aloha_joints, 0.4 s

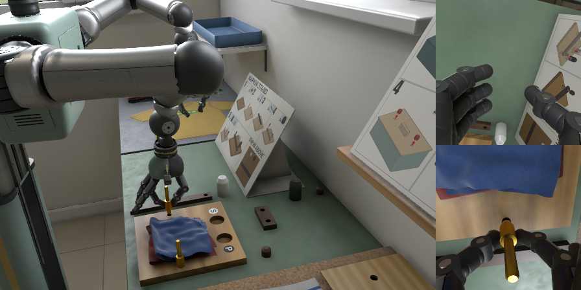R joints 94 18 -116 126 -66 -7 9, 321 -64 64, -8 0 -100, -99 -11 8, 12, tips 0 -16 144, 23 89 140, 0 14 146, -23 79 144. L joints 119 60 -120 126 -77 8 -12, 424 298 192, 0 -1 -100, 97 24 0, 36, tips 0 28 145, 23 -26 147, 0 -26 146, -23 -26 147. Torso joints 741. Base. Camera 377 -990 662, 9 90 -43, 99 -12 -6
[2.069, 1.042, -2.094, 2.204, -1.351, 0.144, -0.214, 0.29, 0.000, 0.028, 0.145, 0.023, -0.026, 0.147, 0.000, -0.026, 0.146, -0.023, -0.026, 0.147, 1.643, 0.308, -2.033, 2.205, -1.147, -0.128, 0.157, 0.10, 0.000, -0.016, 0.144, 0.023, 0.089, 0.140, 0.000, 0.014, 0.146, -0.023, 0.079, 0.144, 0.741, 0.000, 0.000, 0.000]

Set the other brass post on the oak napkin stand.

[2.069, 1.042, -2.094, 2.204, -1.351, 0.144, -0.214, 0.29, 0.000, 0.029, 0.145, 0.023, -0.026, 0.147, 0.000, -0.026, 0.146, -0.023, -0.026, 0.147, 1.624, 0.310, -2.045, 2.192, -1.138, -0.149, 0.141, 0.00, 0.000, 0.003, 0.136, 0.023, 0.089, 0.140, 0.000, -0.016, 0.130, -0.023, 0.079, 0.144, 0.741, 0.000, 0.000, 0.000]
